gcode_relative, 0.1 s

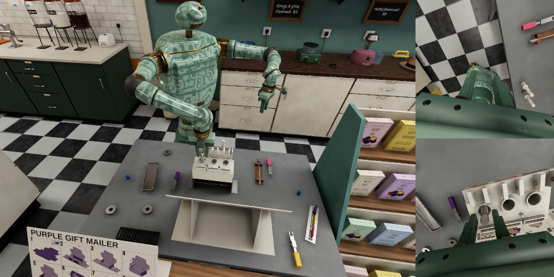R 534 -273 194, 1 0 -100, 71 70 1, 30. L 491 199 237, 0 -1 -100, 25 -97 0, 34. Base. Camera 1063 -657 858, -59 47 -66, 61 79 1

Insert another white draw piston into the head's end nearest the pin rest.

T1 G91 G1 X-1.9 Y2.6 Z12.9 A0.0 B0.0 C-0.5 S30.2
